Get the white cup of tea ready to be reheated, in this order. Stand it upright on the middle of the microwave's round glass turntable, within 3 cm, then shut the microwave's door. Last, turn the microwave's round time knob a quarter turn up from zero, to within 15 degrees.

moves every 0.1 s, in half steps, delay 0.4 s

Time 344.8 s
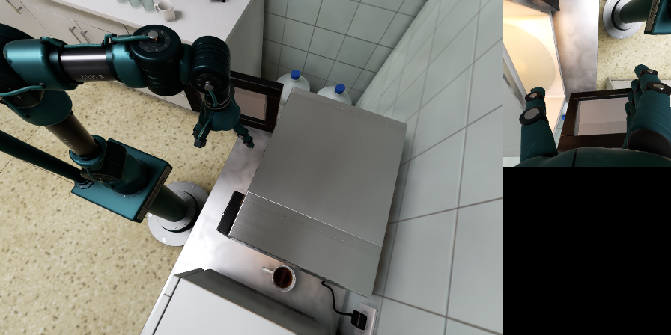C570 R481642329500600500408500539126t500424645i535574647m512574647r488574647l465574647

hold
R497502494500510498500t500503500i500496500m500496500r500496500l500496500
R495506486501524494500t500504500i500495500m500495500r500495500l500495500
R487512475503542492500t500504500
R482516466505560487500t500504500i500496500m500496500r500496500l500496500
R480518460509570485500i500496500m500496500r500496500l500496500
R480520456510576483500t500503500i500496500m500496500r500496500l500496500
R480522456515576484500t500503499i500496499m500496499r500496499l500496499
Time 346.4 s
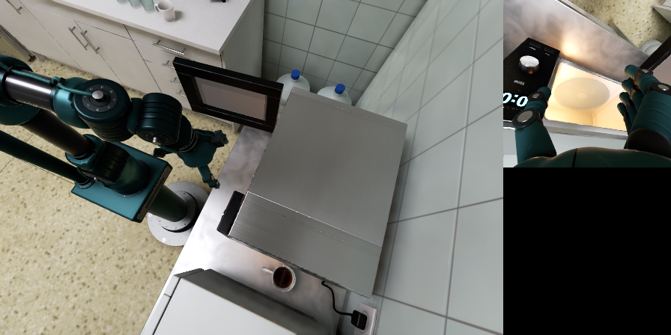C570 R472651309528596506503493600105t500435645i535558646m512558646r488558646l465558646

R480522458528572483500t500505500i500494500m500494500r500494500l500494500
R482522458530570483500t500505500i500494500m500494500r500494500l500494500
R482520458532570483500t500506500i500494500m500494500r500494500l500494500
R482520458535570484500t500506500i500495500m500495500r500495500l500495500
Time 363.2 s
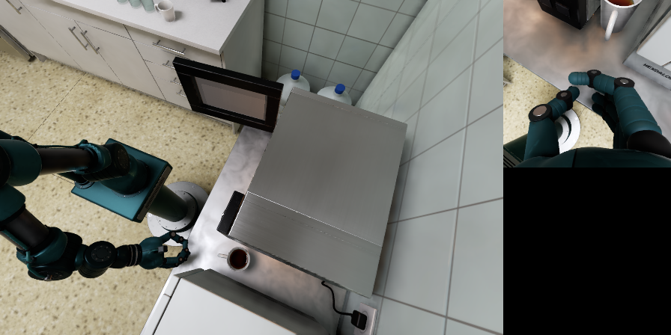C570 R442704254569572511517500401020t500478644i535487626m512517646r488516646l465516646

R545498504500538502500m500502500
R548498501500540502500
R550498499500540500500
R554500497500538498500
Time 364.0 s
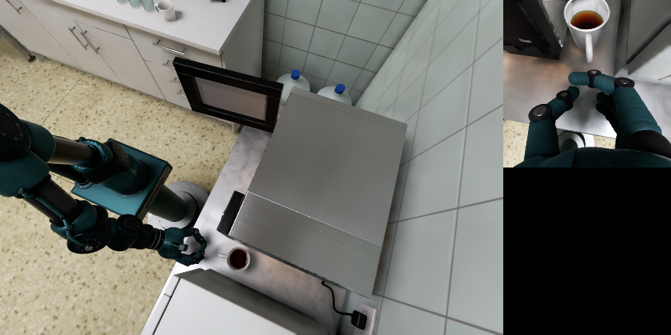C570 R458704253567572480471501404026t500478644i535487626m512523647r488523647l465522647

R535500484
R521500490
hold
hold
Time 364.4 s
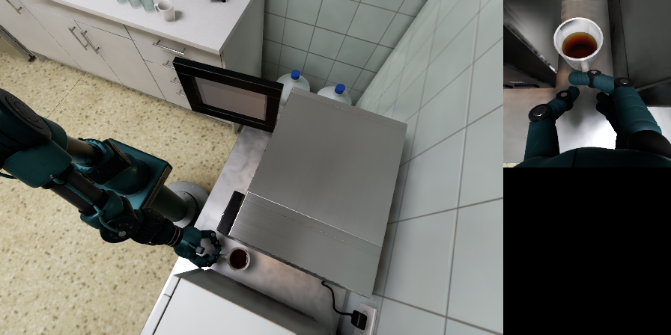C570 R470704250564572473461500408026t500478644i535487626m512523647r488523647l465522647

Rm500501500
R500500498
Rt500505501r500497501
Rt500508499m500497501
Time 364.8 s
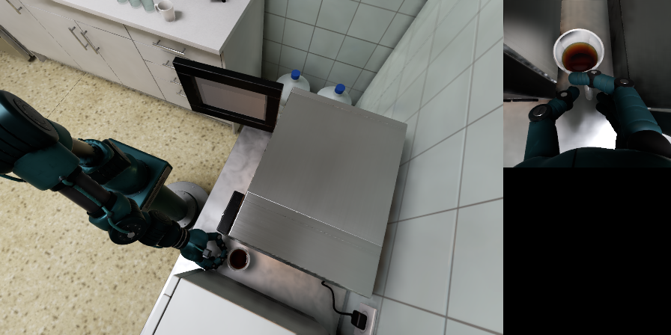C570 R472704249564572472461500408025t500478644i535487626m512521647r488523647l465522647

Rt500509499
Rt500509498r500496500
Rt500509498r500495500
Rt500509498
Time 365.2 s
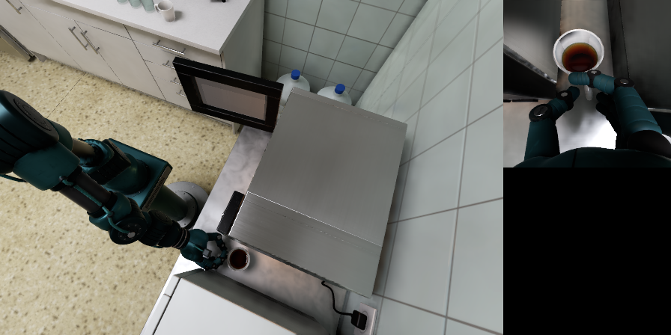C570 R472704249564572472461499408022t500481645i535487626m512521647r488521647l465522647

Rt500509497r500495499
Rt500509497r500494499
Rt500509497
Rt500509497
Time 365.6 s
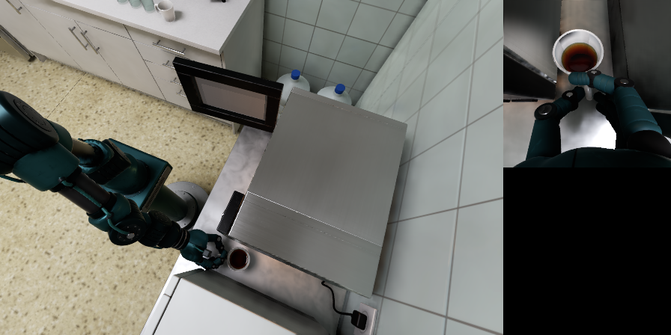C570 R472704249564572473461500408010t500489643i535487626m512518648r488517648l465522647

Rr500493498
Rt500506497r500492497
Rr500491497
hold
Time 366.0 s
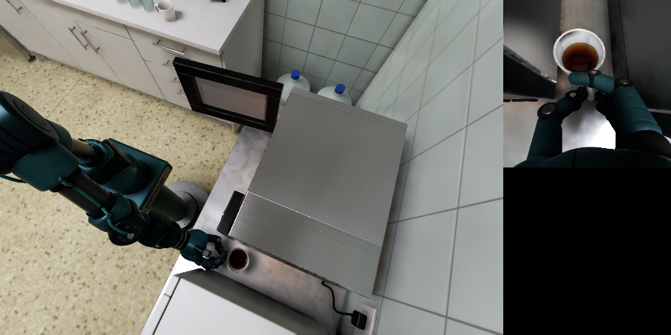C570 R472704249564572473461500408006t500494642i535487626m512518648r488518649l465522647

R496500502
R491500507498500502500
R481500512494500503500
R474500517492500505500
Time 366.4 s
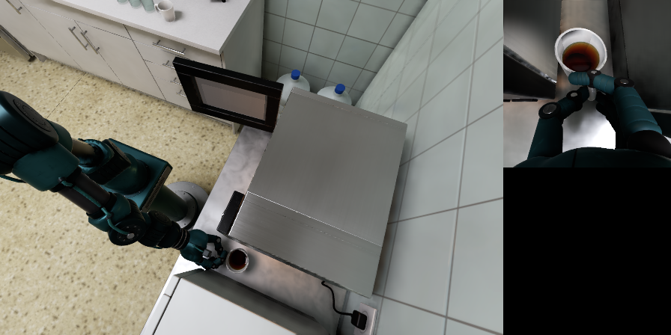C570 R472704249564572473461500408006t500495642i535487626m512519648r488518648l465522647

R464502518492496505500
R459500516492490505500
R457502510494482505500
R460502504498476502500
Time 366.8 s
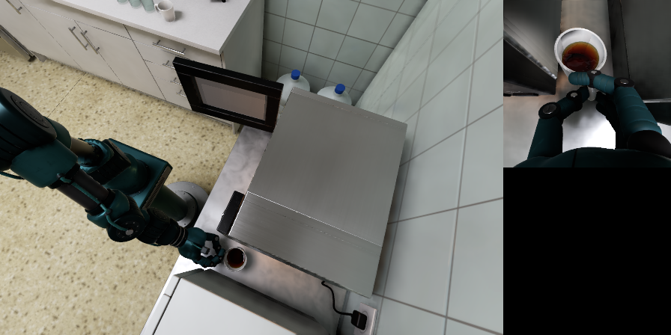C570 R469704251563572471461496408006t500494642i535487626m512519648r488518648l465522647

R464500500500472500500
R464500500500470500500
R462500502500470500500
R458500504500470500500
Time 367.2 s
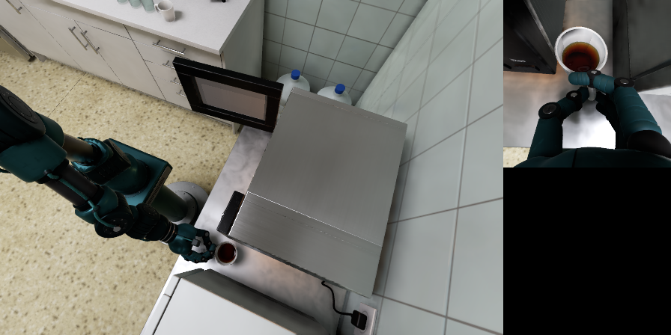C570 R461704254564573475472491404006t500494642i535487626m512519648r488518648l465522647

R457500508502470500500
R455500513502470500500
R457500514500472500500
R459498514500476500500
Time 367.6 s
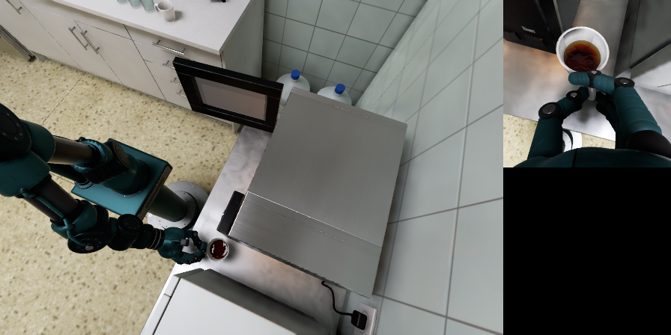C570 R453704254568573488492491401006t500494642i535487626m512519648r488518648l465522647

R467498511500480500500
R475500507502484500500
R484500504502490500500
hold
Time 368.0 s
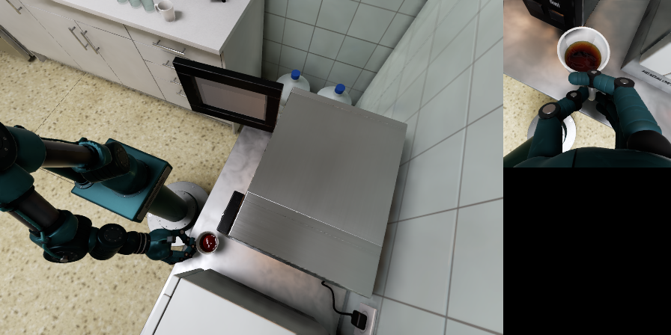C570 R444704257569573501512491401006t500494642i535487626m512519648r488518648l465522647

hold
hold
hold
hold
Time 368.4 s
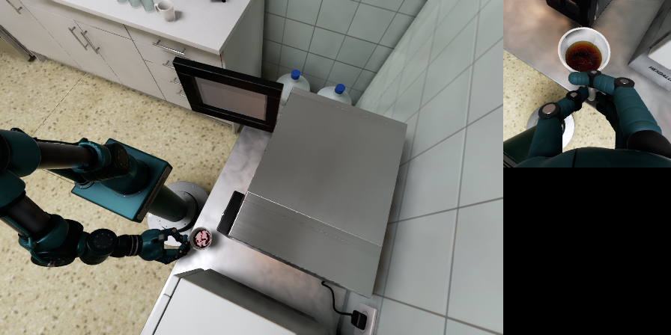C570 R441704258568573507519491402006t500494642i535487626m512519648r488518648l465522647

hold
Rt500494501m500504500r500504500l500504500
Rm500508502r500507502l500507502
Rt500489504r500508502l500507502
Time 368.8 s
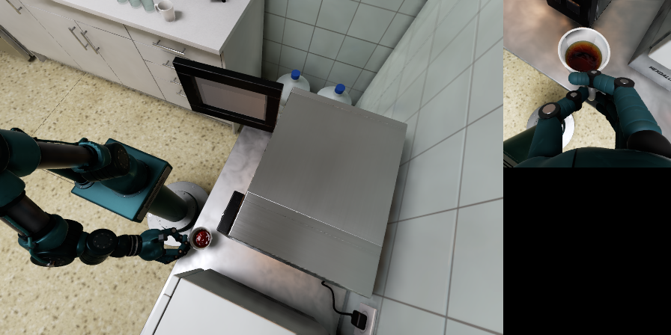C570 R441704258568573507519491402006t500494642i535487626m512519648r488518648l465522647

Rt500489503m500508501r500508501l500508501
Rt500489503m500506501r500506501l500507501
Rt500489503m500505500r500505500l500507501
Rt500489502m500505500r500504500l500507500
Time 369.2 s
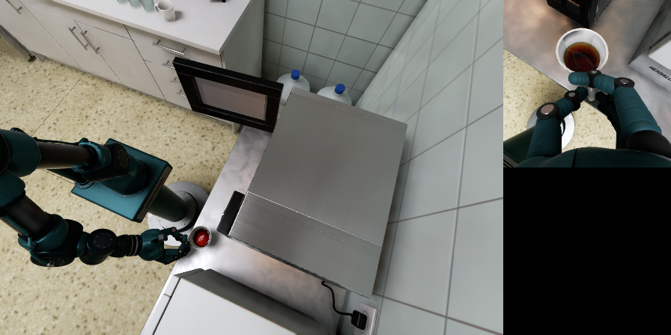C570 R441704258568573507519491402017t500489643i535487626m512525649r488524650l465528648

Rt500489502m500504500r500503499
Rt500490501m500504499r500504499l500505499
Rt500491501m500504500r500504500l500505500
Rt500491500m500505500r500505500l500506500
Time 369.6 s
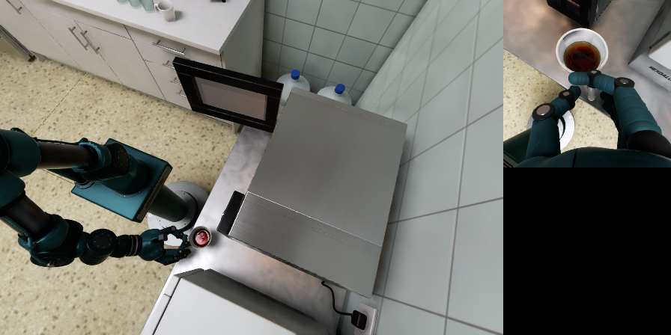C570 R441704258568573507519491402034t500478647i535487626m512531650r488530650l465536649

Rt500492500m500505500r500505500l500506500
Rt500492499m500505499r500504499l500505499
R502502500504496496500t500480497m500512498r500512498l500509498
R502502498509492485500t500481497m500512498r500512498
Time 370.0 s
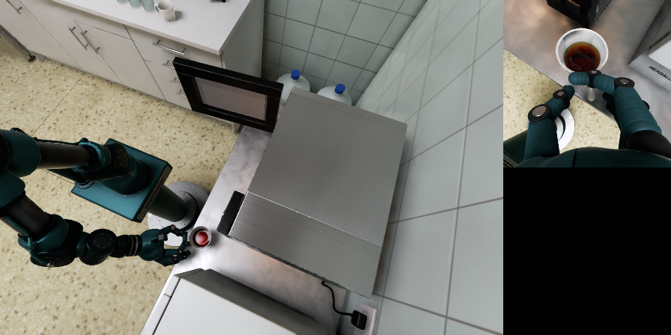C570 R441704258568573507519491402048t500469648i535487626m512536649r488534650l465542649

R504502496513488473500t500484497m500511498r500513498
R504502496515486466500
R505502493516484462500r500505499
R506500495518482462500
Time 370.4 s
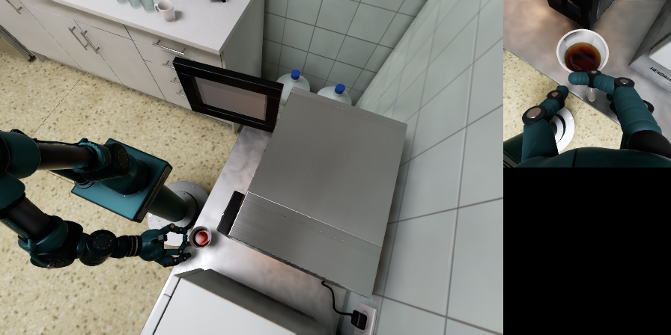C570 R441704258571570510521493402072t500455647i535487626m512546648r488544648l465550647

R506502495519484464500
R504502496517486466500
R504502496512490475500
hold
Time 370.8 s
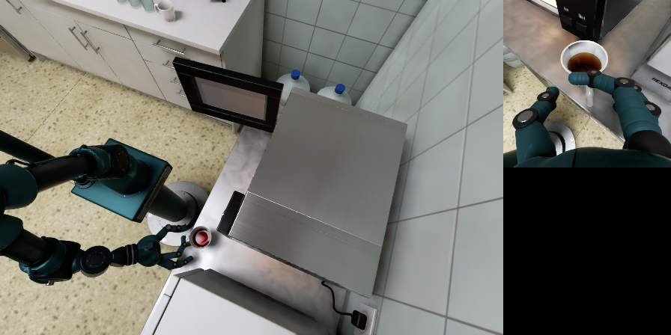C570 R442704257584548526531498405088t500446645i535487626m512552647r488552647l465552647

R500500500502498496500
hold
R500500500
hold
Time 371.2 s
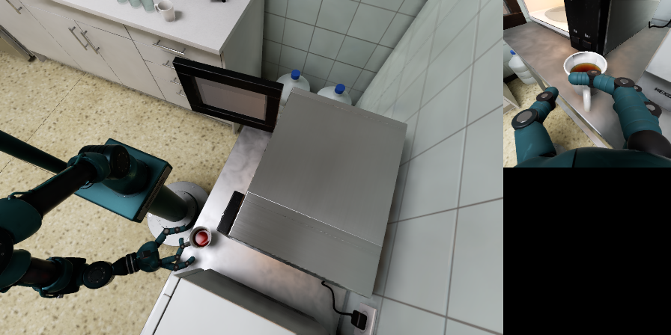C570 R443704257588531535537500407089t500445645i535487626m512552647r488552647l465552647

hold
hold
R502500502
hold
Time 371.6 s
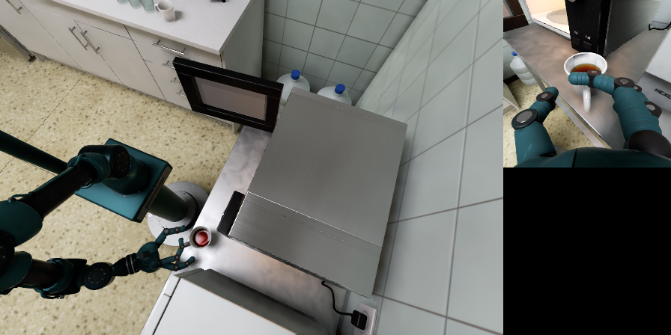C570 R443704257588531536537500407089t500445645i535487626m512552647r488552647l465552647

hold
hold
R515500505t500503500i500547520m500497500r500497500l500497500
R529502511502500498500t500501500i500558521m500499500r500499500l500499500
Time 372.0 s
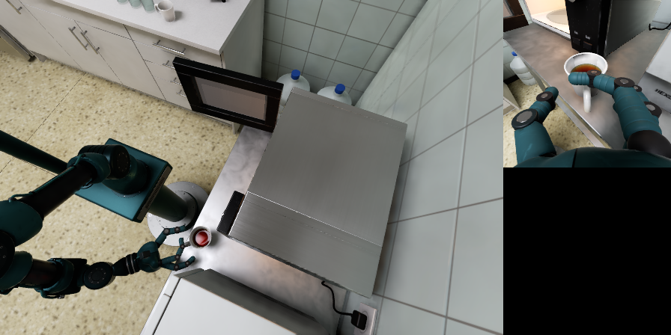C570 R443704257588531536537500407089t500445645i535487626m512552647r488552647l465552647

R544504518502500496500t500501500i500552515l500499500
R550504521501500494500i500528504
R546506520i500516499
R533506513
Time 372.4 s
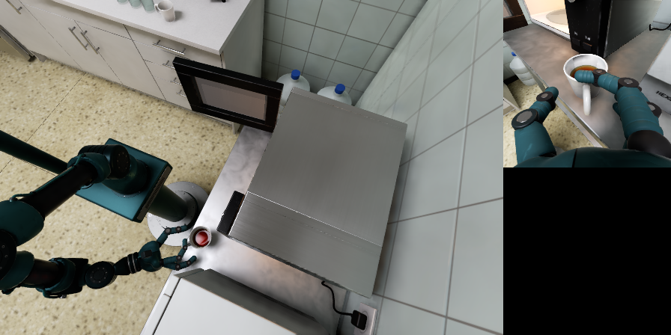C570 R446704258588530536537500407086t500446644i535518644m512551647r488551647l465551647

R517504506
hold
hold
hold
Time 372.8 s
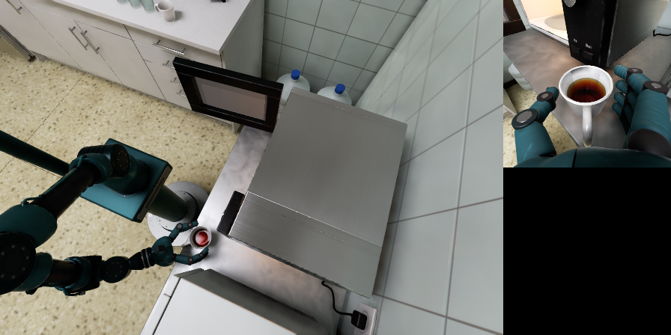C570 R455705262589528536538500407086t500447644i535549647m512551647r488551647l465551647

R500500500
hold
hold
hold
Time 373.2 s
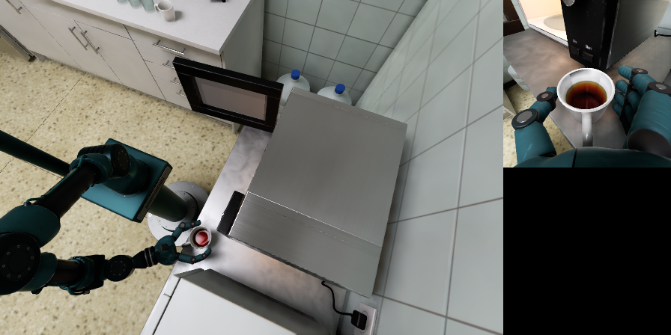C570 R456705262589528536538500407086t500447644i535551646m512551647r488551647l465551647

R498500498t500506500i500496500m500497500r500497500l500497500
Rt500510500i500493500m500493500r500493500l500494500
R500500500t500512500i500490500m500490500r500490500l500491500
Ri500489500m500489500r500489500l500489500
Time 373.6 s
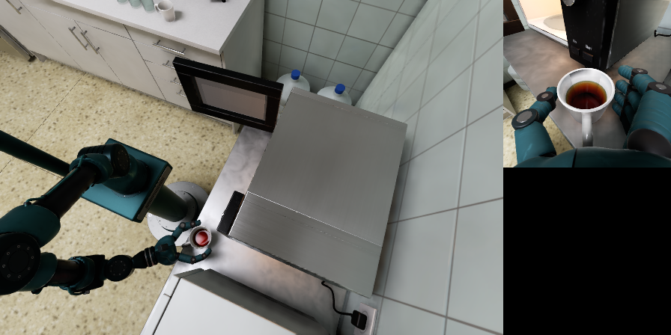C570 R456705262589528536537500407086t500447644i535551646m512551647r488551647l465551647

Ri500495500m500495500r500495500l500495500
Rt500493500i500495500m500500499r500495500l500495500
Rt500499500i500498500m500497500r500498500l500499500
Rt500513498i500494499m500492499r500494499l500494499
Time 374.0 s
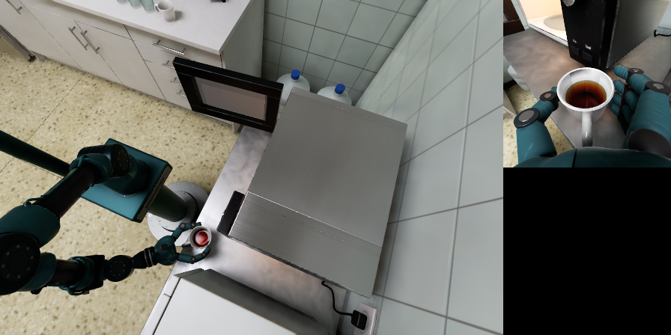C570 R456705262589528536538500407068t500455645i535542646m512542647r488542647l465543647

Rt500528495i500490499m500487499r500489499l500490499
Rt500530494i500489499m500487499r500489499l500489499
R500496500t500531492i500487498m500480497r500483497l500487498
R500490500t500525494i500492499m500480497l500488498
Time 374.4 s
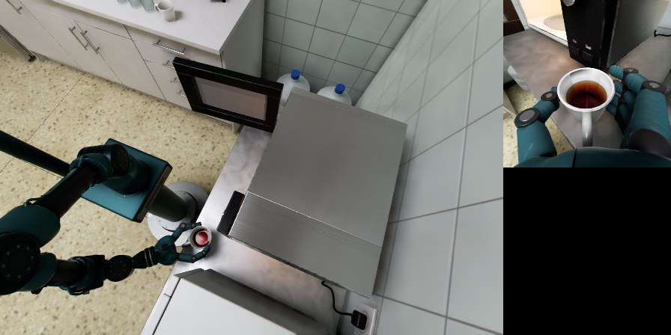C570 R456705262589528536537500407066t500455645i535537646m512540647r488538647l465539647

R500480500t500519497i500498500m500484499r500487499l500490499
R500470500t500513498i500504501m500487499r500489499l500493499
R500466498t500509499i500506501m500489499r500491499l500494499
R500468498t500506499i500505501m500490499r500492499l500496499
